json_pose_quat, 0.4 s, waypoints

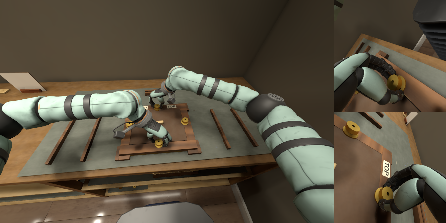R 583 -2 55, 0 -1 -100, 46 89 -1, 21, tips 12 22 104, 20 55 105, 5 56 105. L 386 -2 54, 0 1 -100, 29 96 1, 33, tips 13 -17 104, 20 -62 106, 5 -62 105. Base. Camera 184 -8 461, 66 -8 -75, -9 -100 2
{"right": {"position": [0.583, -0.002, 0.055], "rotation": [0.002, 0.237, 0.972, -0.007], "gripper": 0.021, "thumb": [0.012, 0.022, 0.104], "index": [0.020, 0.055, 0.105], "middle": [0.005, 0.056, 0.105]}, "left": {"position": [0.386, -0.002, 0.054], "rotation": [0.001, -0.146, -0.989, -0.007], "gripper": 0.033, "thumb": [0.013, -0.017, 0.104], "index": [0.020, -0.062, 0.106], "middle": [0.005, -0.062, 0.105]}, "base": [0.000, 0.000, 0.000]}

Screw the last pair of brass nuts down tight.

{"right": {"position": [0.583, -0.001, 0.055], "rotation": [-0.001, 0.602, 0.798, -0.004], "gripper": 0.006, "thumb": [0.014, 0.034, 0.101], "index": [0.019, 0.048, 0.103], "middle": [0.005, 0.048, 0.103]}, "left": {"position": [0.386, -0.001, 0.055], "rotation": [0.000, 0.301, -0.954, -0.002], "thumb": [0.013, -0.017, 0.105]}}
